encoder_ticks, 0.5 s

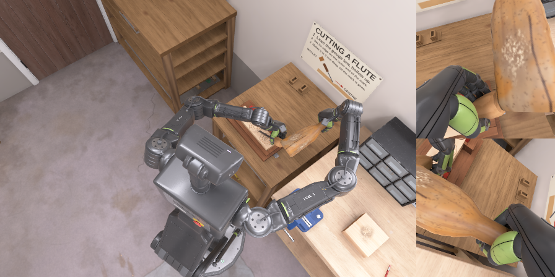R joints 97 33 -96 55 106 -78 -42, 602 -252 1055, -15 -32 -94, 43 83 -35, 0, tips 15 46 121, 22 49 125, 5 43 122, -12 47 122, -27 47 108. L joints 66 13 -71 95 52 -75 75, 470 -106 985, -27 -36 -90, -96 18 22, 30, tips 0 -23 122, 22 -66 124, 4 -70 125, -12 -72 122, -27 -67 109. Torso joints 479. Base. Camera -173 -203 2278, 33 26 -91, 59 -81 -2
3151,2420,955,2674,3258,1157,1575,0,15,46,121,22,49,125,5,43,122,-12,47,122,-27,47,108,2800,2192,1237,3128,2636,1191,2906,30,0,-23,122,22,-66,124,4,-70,125,-12,-72,122,-27,-67,109,479,0,0,2048

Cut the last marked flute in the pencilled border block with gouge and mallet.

3195,2431,945,2584,3305,1009,1405,0,22,83,96,17,16,104,5,37,117,-12,47,121,-26,46,108,2800,2191,1237,3129,2635,1190,2908,16,13,-57,111,21,-53,120,5,-56,120,-12,-65,120,-27,-65,109,479,0,0,2048
